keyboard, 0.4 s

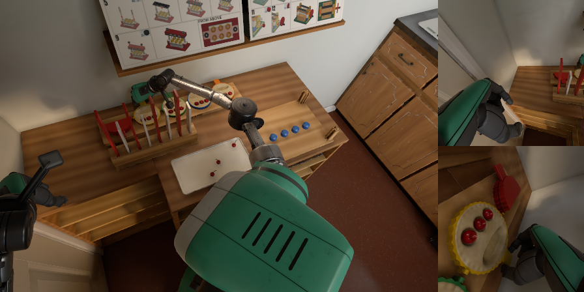R -266 885 728, -19 90 40, -90 1 -43, 13, tips 15 27 125, 15 68 126, 7 44 74, -10 40 66, -21 39 60. L -302 521 173, 14 96 25, 87 0 -49, 23, tips 14 -20 124, 15 -73 125, 6 -43 74, -10 -40 66, -22 -39 59. Base. Camera 923, 8 86 50, 100 -9 0

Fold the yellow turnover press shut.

R> f1 s1 x13 thumb 1 1 -2 index 1 0 -2 middle 0 0 -3 ring 0 0 -3 little 2 0 -4
